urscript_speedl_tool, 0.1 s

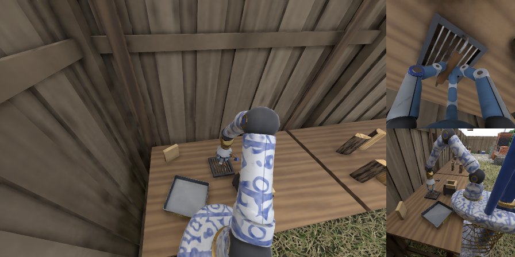R 191 736 492, 1 100 0, -99 1 -17, 10, tips 0 -18 146, 5 9 141, -5 9 141. Base. Camera 813, 0 67 74, 100 0 0

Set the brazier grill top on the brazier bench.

speedl(in_tool([-0.004, -0.001, 0.005, 0.00, 0.00, 0.00]), a=5)
rq_move(255)
set_thumb([0.000, -0.145, 0.065])
set_index([0.145, 0.085, 0.090])
set_middle([-0.145, 0.085, 0.090])
set_base([0.000, 0.000, 0.00])
